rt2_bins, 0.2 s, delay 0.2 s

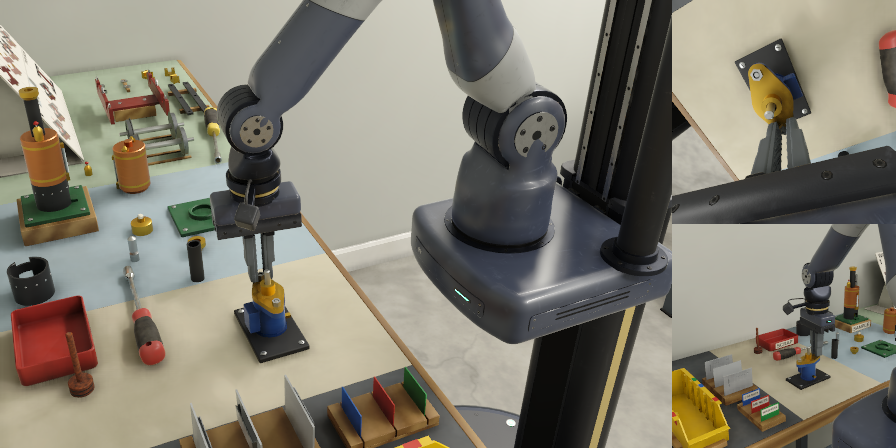R 430 -31 944, -1 0 -100, 99 -12 -1, 9. Base. Camera 667 758 1519, -35 -78 -52, -91 40 0

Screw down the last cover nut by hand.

0 128 128 128 128 128 45 255 128 128 128
